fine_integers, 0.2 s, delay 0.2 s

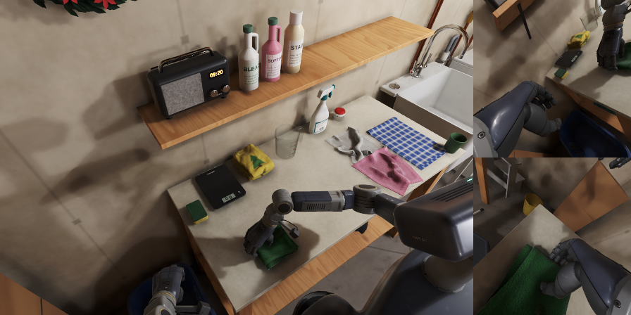R 441 103 28, 0 -10 -99, -1 99 -10, 52, tips 15 13 124, 21 80 125, 4 80 125, -13 81 122, -28 83 110. L 402 423 203, 16 -8 -98, -90 40 -18, 29, tips 15 -25 124, 21 -68 125, 4 -69 125, -13 -68 122, -27 -71 109. Base. Camera 37 403 1055, 61 -33 -72, -51 -86 -5
44096,10298,2808,220,-31367,1628,5209,1506,1322,12414,2107,8022,12496,419,8040,12526,-1270,8052,12181,-2756,8311,10950,40223,42261,20290,-16474,25523,-2376,2881,1456,-2469,12429,2107,-6812,12512,380,-6889,12492,-1261,-6848,12165,-2746,-7085,10888,0,0,0

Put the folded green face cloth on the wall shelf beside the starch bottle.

44134,10263,2455,206,-31376,1618,5212,1512,1314,12415,2103,8029,12494,423,8017,12522,-1267,8072,12183,-2760,8324,10949,40213,42252,20289,-16479,25524,-2378,2888,1450,-2435,12450,2110,-6811,12493,383,-6943,12547,-1265,-6864,12170,-2731,-7071,10868,-1,-2,3
